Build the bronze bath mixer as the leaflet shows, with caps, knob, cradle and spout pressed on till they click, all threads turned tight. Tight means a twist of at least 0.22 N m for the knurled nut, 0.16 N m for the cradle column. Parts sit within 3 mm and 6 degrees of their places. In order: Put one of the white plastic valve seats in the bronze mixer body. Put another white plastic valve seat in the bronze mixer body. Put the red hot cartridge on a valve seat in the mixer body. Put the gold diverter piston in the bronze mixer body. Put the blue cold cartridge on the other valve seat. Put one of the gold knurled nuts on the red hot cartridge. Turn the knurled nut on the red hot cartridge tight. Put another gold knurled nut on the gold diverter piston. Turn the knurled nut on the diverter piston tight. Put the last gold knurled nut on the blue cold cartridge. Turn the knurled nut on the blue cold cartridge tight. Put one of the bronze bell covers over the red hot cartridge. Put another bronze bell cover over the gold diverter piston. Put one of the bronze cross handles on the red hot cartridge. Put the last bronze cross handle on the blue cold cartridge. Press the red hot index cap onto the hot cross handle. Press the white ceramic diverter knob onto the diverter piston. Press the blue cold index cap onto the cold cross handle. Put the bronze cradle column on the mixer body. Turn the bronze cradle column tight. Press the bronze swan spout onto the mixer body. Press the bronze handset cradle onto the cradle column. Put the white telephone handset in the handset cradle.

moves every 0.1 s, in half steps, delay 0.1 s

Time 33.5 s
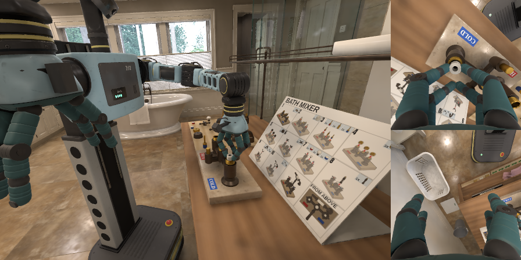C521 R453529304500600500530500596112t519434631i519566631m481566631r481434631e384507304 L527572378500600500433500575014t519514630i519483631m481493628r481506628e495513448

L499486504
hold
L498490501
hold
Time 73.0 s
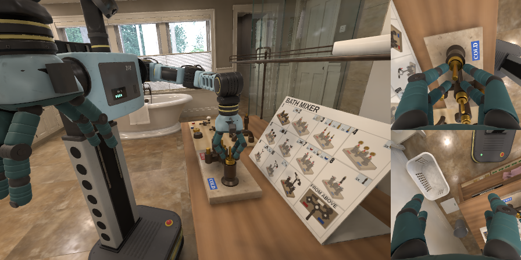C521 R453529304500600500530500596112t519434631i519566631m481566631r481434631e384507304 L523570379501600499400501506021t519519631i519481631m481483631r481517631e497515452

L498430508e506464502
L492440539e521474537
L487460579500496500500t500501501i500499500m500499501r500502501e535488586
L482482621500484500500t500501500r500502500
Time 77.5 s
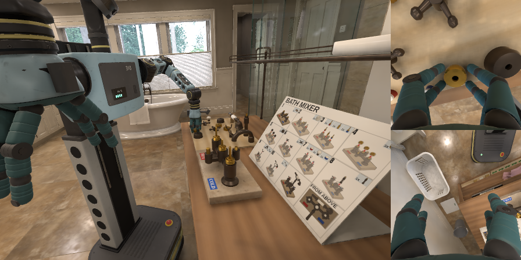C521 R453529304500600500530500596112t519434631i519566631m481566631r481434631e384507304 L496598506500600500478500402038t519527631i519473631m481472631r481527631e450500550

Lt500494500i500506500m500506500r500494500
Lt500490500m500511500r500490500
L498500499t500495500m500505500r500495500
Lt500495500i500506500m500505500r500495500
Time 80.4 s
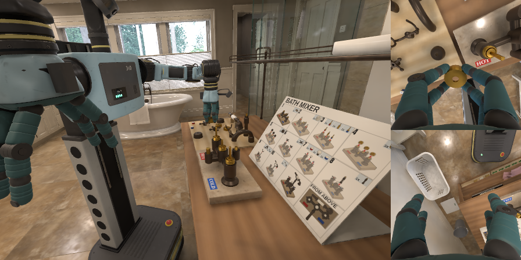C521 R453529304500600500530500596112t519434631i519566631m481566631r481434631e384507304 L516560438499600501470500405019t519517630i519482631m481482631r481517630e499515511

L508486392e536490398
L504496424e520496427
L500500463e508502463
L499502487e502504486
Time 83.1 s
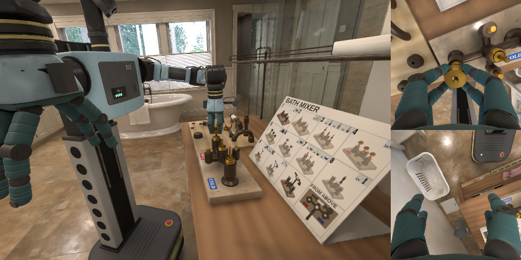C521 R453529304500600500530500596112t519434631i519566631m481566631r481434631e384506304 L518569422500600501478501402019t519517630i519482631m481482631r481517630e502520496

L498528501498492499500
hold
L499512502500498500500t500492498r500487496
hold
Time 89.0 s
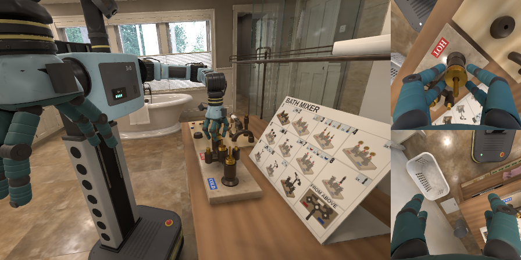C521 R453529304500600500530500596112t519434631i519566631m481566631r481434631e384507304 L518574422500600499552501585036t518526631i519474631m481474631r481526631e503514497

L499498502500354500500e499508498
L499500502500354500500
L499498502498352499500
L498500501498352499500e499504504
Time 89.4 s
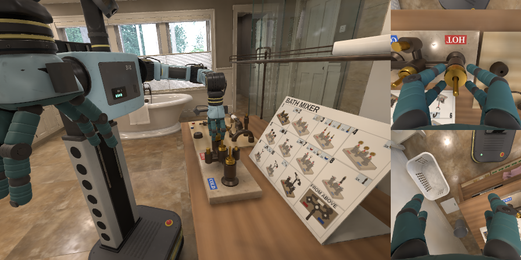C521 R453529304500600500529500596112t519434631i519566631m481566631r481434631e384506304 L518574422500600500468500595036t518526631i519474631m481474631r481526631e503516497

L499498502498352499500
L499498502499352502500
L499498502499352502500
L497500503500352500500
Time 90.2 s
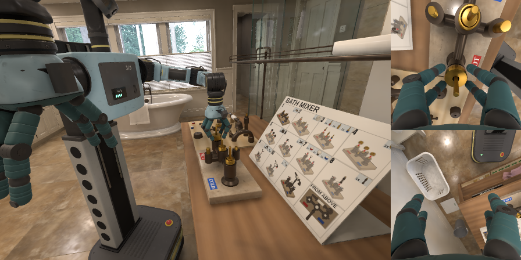C521 R453529304500600500530500596112t519434631i519566631m481566631r481434631e384507304 L518573422500600500413500450036t518526631i519474631m481474631r481526631e503519497

L499500502500352500500
L499498502500360500500
L498498501500402500500
L497500503500448500500t500495500i500504500m500504500r500495500
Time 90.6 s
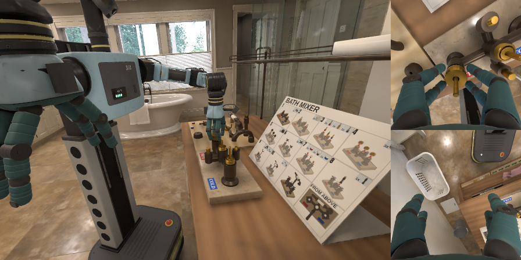C521 R453529304500600500530500596112t519434631i519566631m481566631r481434631e384507304 L518573422500600500476500403036t518526631i519474631m481474631r481526631e502521497

Lt500491500r500491500
Lt500494500i500504500m500504500r500496500
Lt500496500i500504500m500504500r500496500
Lt500502500i500504500m500504500r500496500
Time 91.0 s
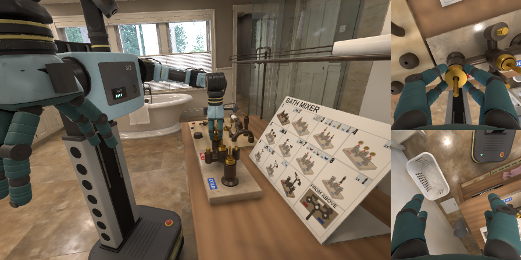C521 R453529304500600500530500596112t519434631i519566631m481566631r481434631e384507304 L518573422500600500484500401026t518521631i519478631m481478631r481521631e502521497

Li500504500m500504500
Lt501500500i500500501m500500501r500500501
Lt500495499i500506498m500506498r500494498
Lt500491498i500511497m500510497r500488496
Li500510497r500489496
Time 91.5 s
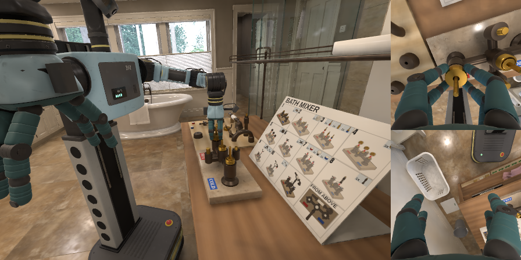C521 R453529304500600500530500596112t519434631i519566631m481566631r481434631e384507304 L518573422500600500483500401022t519520631i519481631m481482631r481519631e502521497

L499498502500508500500t500493498i500511497m500510497r500488496
L499498502500550500500t500493498i500511496m500510496
L499498502500598500500r500488496e504484501
L499498502498632499500m500510496
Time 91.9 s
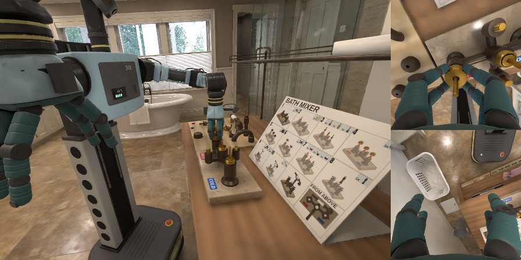C521 R453529304500600500530500596112t519434631i519566631m481566631r481434631e384507304 L518573422500600501460500408021t519519630i519482631m481482630r481518631e502520496

L499498502498644499500t500492497i500513495m500512496r500486495
L499498502500648500500t500491497i500515494m500514495r500484494
L499498502500648500500t500490497
L499498502500648500500e503488497
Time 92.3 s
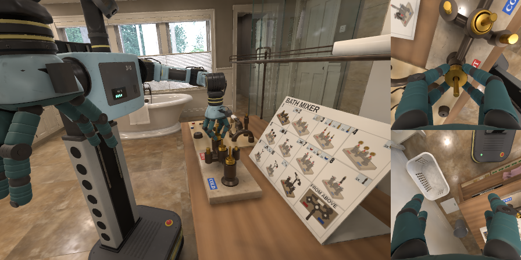C521 R453529304500600500530500596112t519434631i519566631m481566631r481434631e384507304 L518574422500600500404500472020t519518630i519482630m481483630r481518631e503519497

L498498501500648500500r500484493
L498498501500648500500
L498498501500648500500
L499498502500648500500e502486499
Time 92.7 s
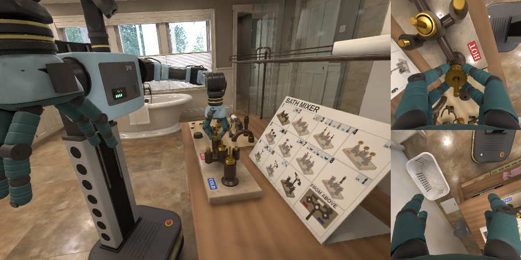C521 R453529304500600500530500596112t519434631i519566631m481566631r481434631e384507304 L518574422500600500417500556019t519517630i519482630m481483630r481518630e503517497

L499498504500648500500
L499498504500648500500
L497498503500648500500
L498498501500648500500
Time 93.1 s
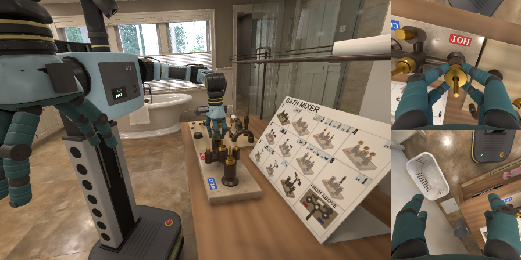C521 R453529304500600500530500596112t519434631i519566631m481566631r481434631e384507304 L518574422500600500491500600019t519517630i519482630m481483630r481518630e503515497

L498498501500648500500e503488497
L498498501500648500500
L499498504500648500500
L499498504500648500500
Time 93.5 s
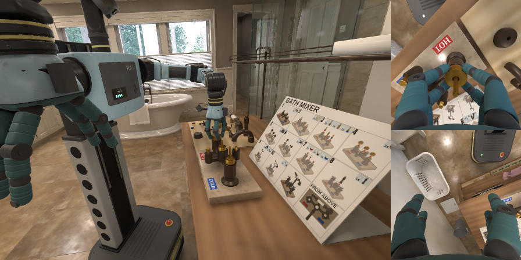C521 R453529304500600500530500596112t519434631i519566631m481566631r481434631e384507304 L518574422500600500571500570019t519517630i519482630m481483630r481518630e504514497

L499498504501648498500e501492496
L499498504501648498500
L499498504500648500500
L499498504500648500500
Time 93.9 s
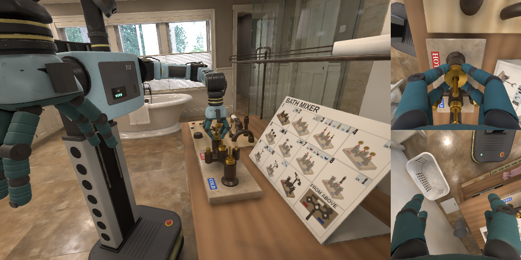C521 R453529304500600500530500596112t519434631i519566631m481566631r481434631e384506304 L518574421500600500599500489019t519517630i519482630m481483630r481518630e504513497

L499498504500648500500e502488501
L499498504498650499500
L499498504498640499500
L499498504500600500500
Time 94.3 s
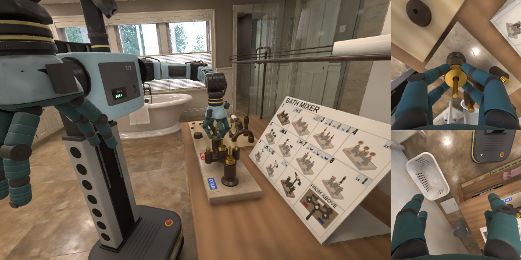C521 R453529304500600500530500596112t519434631i519566631m481566631r481434631e384507304 L518574422499600500555500416019t519517630i519482630m481483630r481518630e504511497

hold
hold
hold
L499498504498500499500
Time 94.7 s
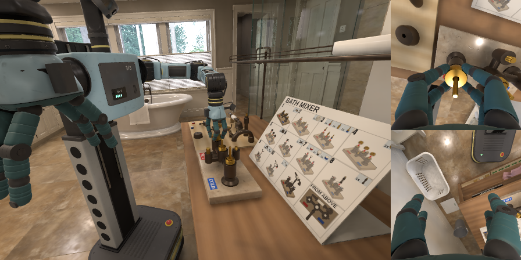C521 R453529304500600500530500596112t519434631i519566631m481566631r481434631e384507304 L518574422500600500535501406019t519517630i519482630m481483630r481518630e504511497

Lt499491497i501516494r501485495
hold
Lt499493498i501512496m501511496r501488496
Lt500498499i500504499m500504499r500496499
L499498502t500501500i500499500m500499500r500501500
Lt500503500i500497500m500497500r500503500
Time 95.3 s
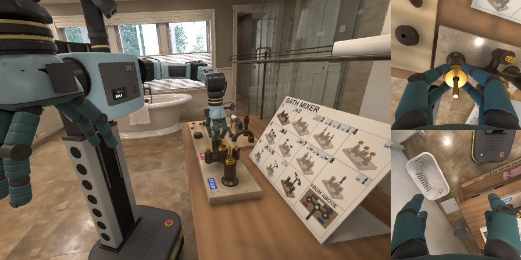C521 R453529304500600500530500596112t519434631i519566631m481566631r481434631e384507304 L518574422500600500535500406022t519519631i519481631m481482630r481520631e504511497

Lt500504500i500495500m500495500r500504500
Lt500506500i500493500m500493500r500506500
Lt499506500m500493500r500506499
Lt499504500i500497500m500495500r500504500
L498498501500492500500m500498500
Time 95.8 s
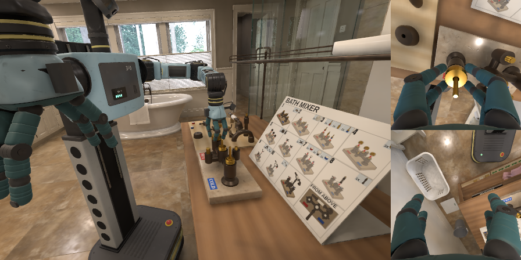C521 R453529304500600500529500596112t519434631i519566631m481566631r481434631e384507304 L518574422500600500535500406034t519525631i519475631m481475631r481525631e504511497

L498498501500452500500
L499500504500404500500e500500500
L499500504500368500500
L499500504500356500500
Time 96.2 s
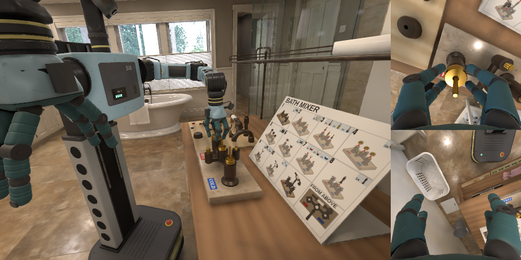C521 R453529304500600500530500596112t519434631i519566631m481566631r481434631e384507304 L518574422500600500564500423036t518526631i519474631m481473631r481527631e504511497

L499498502500352500500
L499500502500352500500e501502498
L499500502500352500500
L498500501500352500500
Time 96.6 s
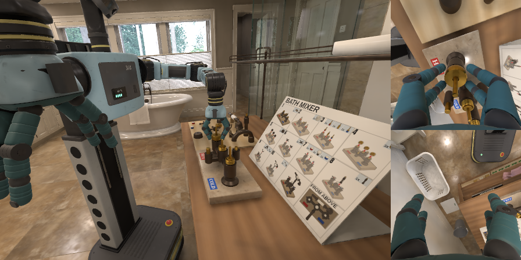C521 R453529304500600500530500596112t519434631i519566631m481566631r481434631e384507304 L518574422500600500600500501036t518526631i519474631m481473631r481527631e504512497

L498498501500352500500
L498498501500352500500
L499498502500352500500e499508496
L499500504500352500500
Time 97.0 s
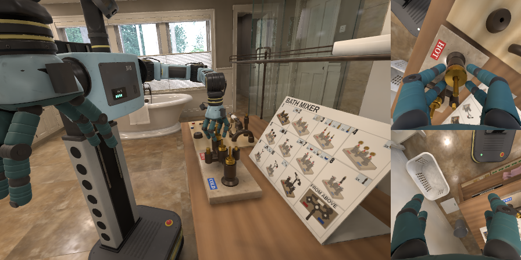C521 R453529304500600500530500596112t519434631i519566631m481566631r481434631e384507304 L518574422500600500563500578036t518526631i519474631m481473631r481527631e504514497

L499500504500352500500
L497500503498352499500e500504500
L499500502498352499500
L499498502498352499500
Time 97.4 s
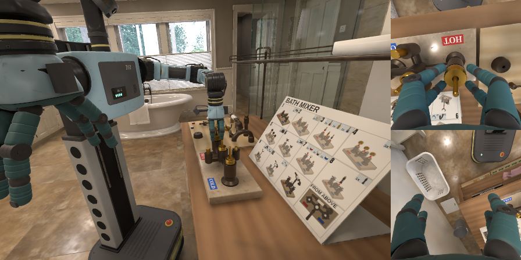C521 R453529304500600500529500596112t519434631i519566631m481566631r481434631e384507304 L518574422500600500479500598036t518526631i519474631m481473631r481527631e503515497

L499498502500352500500
L498500501500354500500
L498500501500354500500e499510498
L499500502498352499500
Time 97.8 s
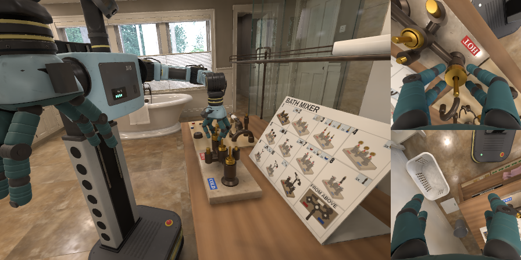C521 R453529304500600500530500596112t519434631i519566631m481566631r481434631e384507304 L518574422500600501411500546036t518526631i519474631m481473631r481527631e503517497

L499498504498352499500
L499500504500352500500e498510499
L499498502500352500500
L498500501500352500500
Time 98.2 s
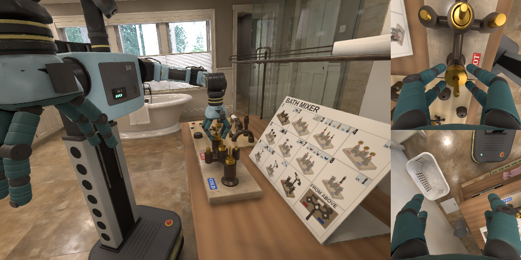C521 R453529304500600500530500596112t519434631i519566631m481566631r481434631e384507304 L518574422500600500408500461036t518526631i519474631m481473631r481527631e503519497

L498500501500352500500e499510498
L498498501500360500500
L499500504500402500500
L499500504500448500500t500495500i500504500m500505500r500495500
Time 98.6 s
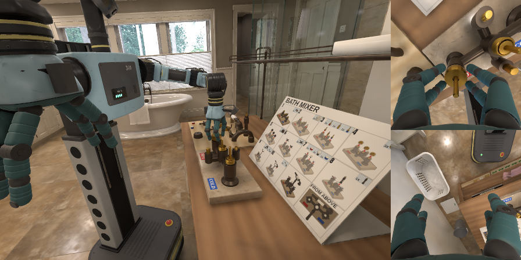C521 R453529304500600500530500596112t519434631i519566631m481566631r481434631e384507304 L518574422500600500470500405036t518526631i519474631m481473631r481527631e502521497

Lt500491500m500509500
L499498502t500496500m500506500
Lt500496500i500504500m500504500r500495500
Lt500502500i500504500m500503500r500496500
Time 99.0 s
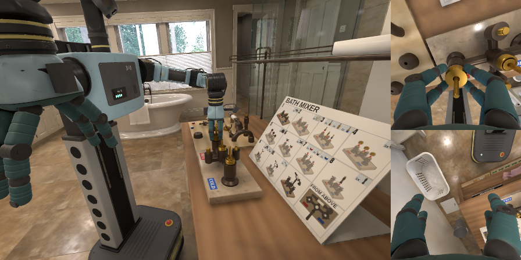C521 R453529304500600500530500596112t519434631i519566631m481566631r481434631e384507304 L518574422499600500483500401027t518521631i519478631m481480631r481522631e502521497

Lm500499500r500495500
Lt500499500i500501500m500501500r500499500
Lt500494499i500506498m500507498r500492498
Lt500489497i500513496m500515495r500486495
Lt500488496i500517494m500518494r500482493
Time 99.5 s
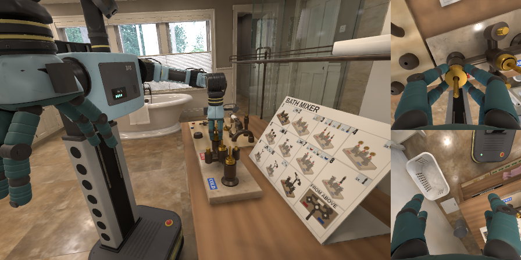C521 R453529304500600500530500596112t519434631i519566631m481566631r481434631e384507304 L518574422500600500483500401023t518520631i519481630m481481631r481520631e502521497

L498498501501508498500t500493498i500510497m500511497r500488496
L498498501501550498500t500494498m500510496
L499498502500598500500
L499498502500632500500e503484503
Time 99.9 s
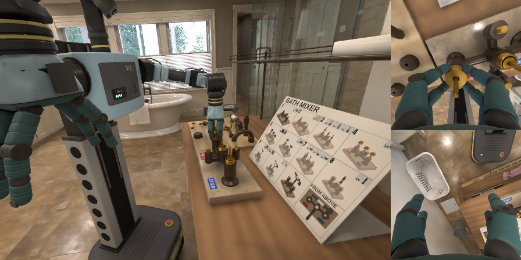C521 R453529304500600500530500596112t519434631i519566631m481566631r481434631e384507304 L518574422500600500468500405020t519518630i519482630m481482630r481518631e502521497

L499498502500644500500t500493498i500512496m500512496r500487495
L499498504500648500500t500492497i500513495m500514495r500485494
L499498502499648502500t500491497i500515494m500515494r500483493
L499498502499648502500e502488501
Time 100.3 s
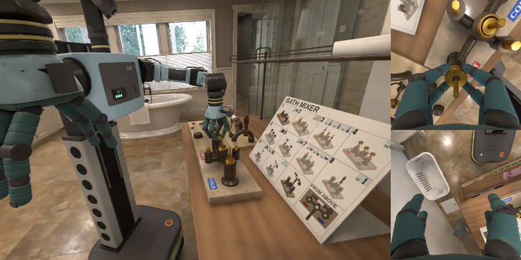C521 R453529304500600500530500596112t519434631i519566631m481566631r481434631e384507304 L518574422500600500408500461019t519518630i519482630m481483630r481518631e503518497

L498498501500648500500
L497498503498648499500
L497498503500648500500
L497498503500648500500e502488499
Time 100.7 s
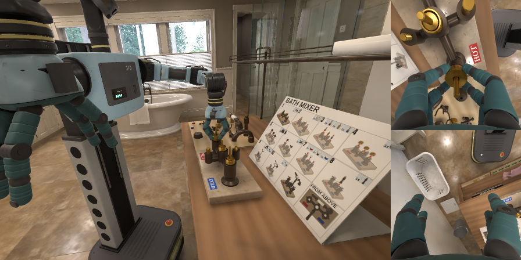C521 R453529304500600500530500596112t519434631i519566631m481566631r481434631e384507304 L518574422500600500412500547019t519518630i519482630m481483630r481518630e503517497

L499498504500648500500
L499498504500648500500
L499498504500648500500
L499498504500648500500e502486499
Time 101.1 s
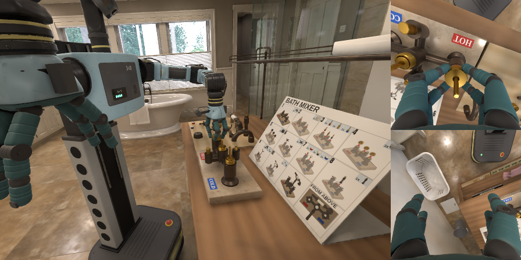C521 R453529304500600500530500596112t519434631i519566631m481566631r481434631e384507304 L518574422500600500480500598019t519518630i519482630m481483630r481518630e503515497

L499498504500648500500
L499498504500648500500
L499498504500648500500
L499498504500648500500
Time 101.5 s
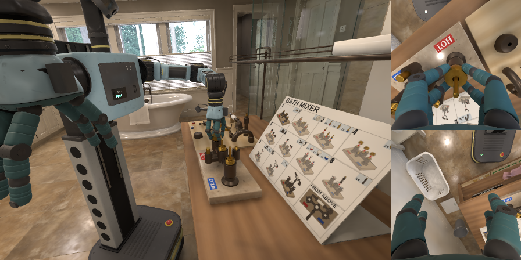C521 R453529304500600500530500596112t519434631i519566631m481566631r481434631e384507304 L518574422500600500564500577019t519517630i519482630m481483630r481518630e504514497

L499498504501648498500e502492494
L499498504501648498500
L499498504501648498500t499492497i501516494m501515494r501485494
L499498504500648500500e502488499
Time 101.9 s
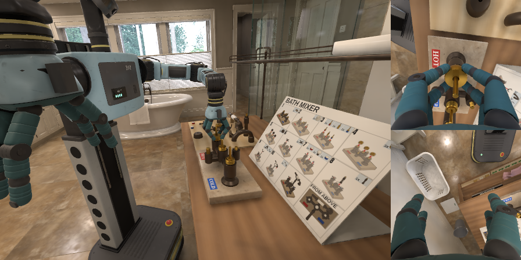C521 R453529304500600500529500596112t519434631i519566631m481566631r481434631e384506304 L518574422500600500600500500019t519517630i519482630m481483630r481518630e504513497

L499498504500648500500
L499498502500648500500
L499498502500642500500
L499498502500600500500
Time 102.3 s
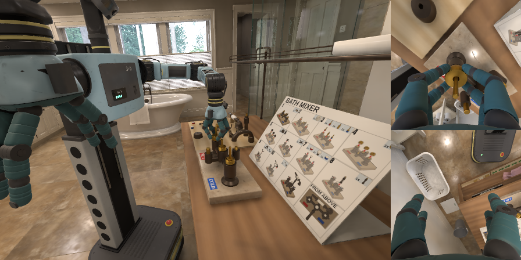C521 R453529304500600500530500596112t519434631i519566631m481566631r481434631e384507304 L518574422500600500563500423019t519518630i519483630m481483630r481518630e504511497

L499498502498552499500
hold
Lt499495499i501510497m501510497r501490497
L499498502500500500500i501510497m501510497r501490497
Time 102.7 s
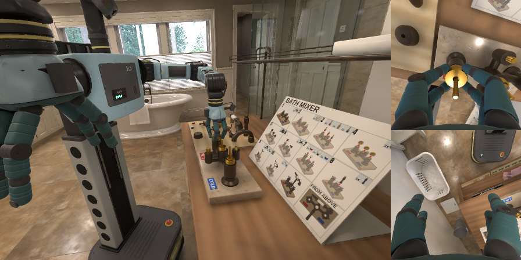C521 R453529304500600500529500596112t519434631i519566631m481566631r481434631e384507304 L518574422500600500534500406019t519518630i519483630m481483630r481518630e504512497

Lt499496499i501507498m501507498r501492498
Lt500498499i500503499m500503499r500497499
Lt500501500i500499500m500499500r500501500
Lt500503500i500497500m500497500r500503500
Lt500505500i500495500m500496500r500505500
Lt500506500i500494500m500494500r500506500
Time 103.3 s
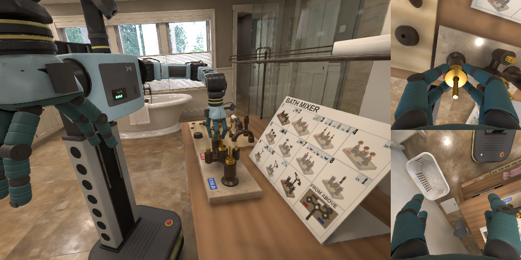C521 R453529304500600500530500596112t519434631i519566631m481566631r481434631e384507304 L518574422500600500534500406024t519520630i519480631m481480631r481521631e504511497

Lt500505500i500494500m500493500r500505500
Li500496500m500495500
L497498503500492500500i500498500m500498500
L497498503500454500500e500494500
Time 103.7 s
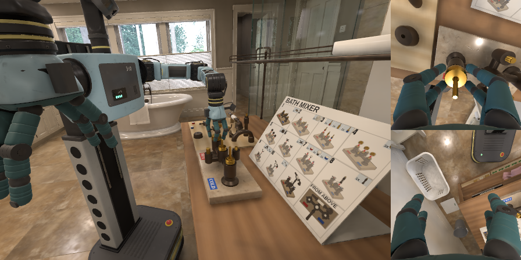C521 R453529304500600500530500596112t519434631i519566631m481566631r481434631e384507304 L518574422500600500535500406035t519526630i519474631m481474631r481526631e504511497

L499500504500408500500
L499500502500374500500
L499500502500360500500
L499498502500358500500
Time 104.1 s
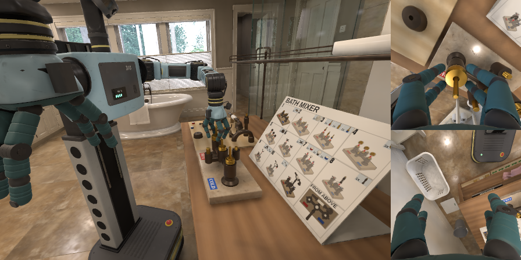C521 R453529304500600500529500596112t519434631i519566631m481566631r481434631e384507304 L518574422500600500577500437036t519526630i519474631m481474631r481526631e504512497

L499498502500358500500e500502500
L498500501500358500500
L498500501500358500500
L498500501500358500500
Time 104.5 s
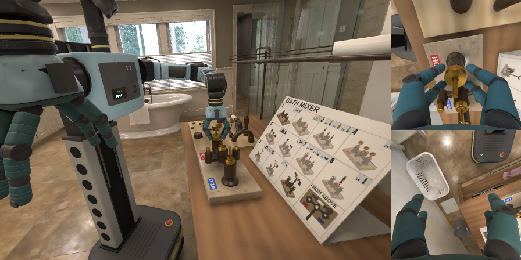C521 R453529304500600500530500596112t519434631i519566631m481566631r481434631e384507304 L518574422500600500599500517036t519526630i519474631m481474631r481526631e504513497

L499500504500358500500
L499498502500356500500e501502498
L499500504500356500500
L499498502500358500500
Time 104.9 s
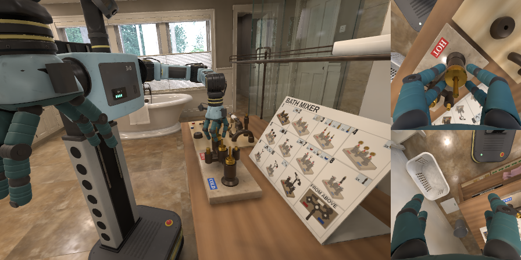C521 R453529304500600500530500596112t519434631i519566631m481566631r481434631e384507304 L518574422500600500552500585036t519526630i519474631m481474631r481526631e504514497

L499498502500358500500
L499498502500358500500
L499500502500358500500
L498500501500358500500e498508499
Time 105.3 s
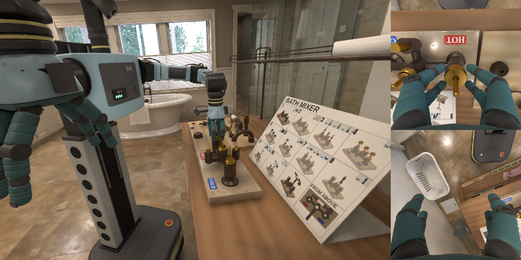C521 R453529304500600500530500596112t519434631i519566631m481566631r481434631e384507304 L518574422500600500470500595036t519526630i519474631m481474631r481526631e503516497

L497500503500366500500
L497500503500404500500
Lt500495500i500504500m500505500r500495500
L499498502t500491500m500509500
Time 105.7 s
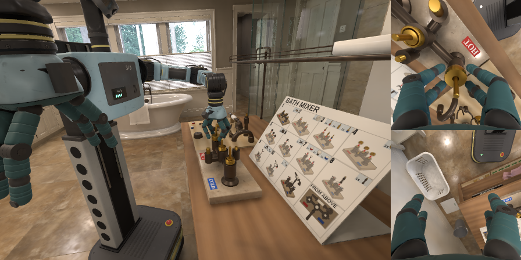C521 R453529304500600500529500596112t519434631i519566631m481566631r481434631e384507304 L518574422500600501415499553036t519526630i519474631m481474631r481526631e503517497

Lt500496500i500504500m500504500
Lt500496500i500504500m500504500r500495500
Lt500501500i500504500m500504500r500495500
Li500504500
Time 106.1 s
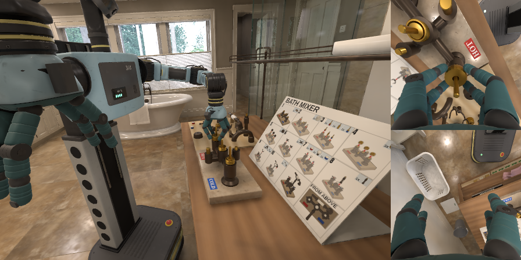C521 R453529304500600500530500596112t519434631i519566631m481566631r481434631e384507304 L518574422500600500414499550026t519521631i519479631m481480631r481520631e503517497

Lt500499499i500502499m500502499r500498499
Lt500494498i500509497m500508497r500491497
L498500501498506499500t500491498i500512496m500512496r500488496
L498500501498544499500r500488496
L499498502500588500500e502490501
L499498502500620500500t500494498
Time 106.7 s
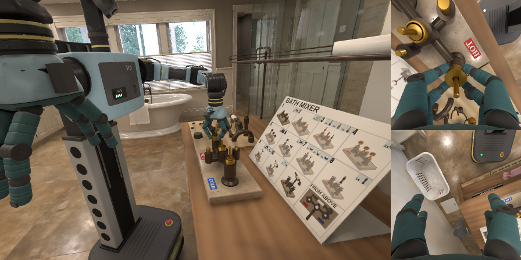C521 R453529304500600500529500596112t519434631i519566631m481566631r481434631e384507304 L518574422500600500421500561021t519518630i519481630m481482630r481518631e503517497

L499498502500632500500t499493498i500512496m500513496r500488496
L498500501500634500500t499492497i500514495m500514494r500486494
L497500503500636500500t499491497i500516495m500515494r500484494e502486501
L497500503500636500500
